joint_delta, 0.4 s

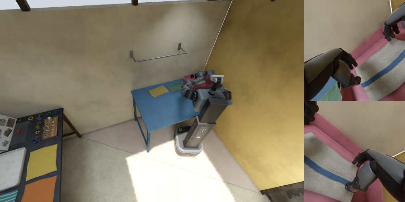R joints 58 27 -31 48 51 -56 -5, 790 -212 75, 2 1 -100, 93 37 2, 63, tips 17 7 123, 27 86 124, 6 87 125, -16 86 121. L joints 62 9 -53 65 15 -84 75, 706 -36 118, 7 1 -100, -95 -29 -7, 33, tips 16 -22 123, 26 -71 125, 6 -71 125, -15 -71 121. Torso joints 628. Base. Camera -977 704 1469, 66 -3 -75, 0 -100 5

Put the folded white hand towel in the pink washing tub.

R511491495473502506493501t500500500i500500500m500500500r500500500 L501502504509500491498501t500500500i500500500m500500500r500500500 B500500500
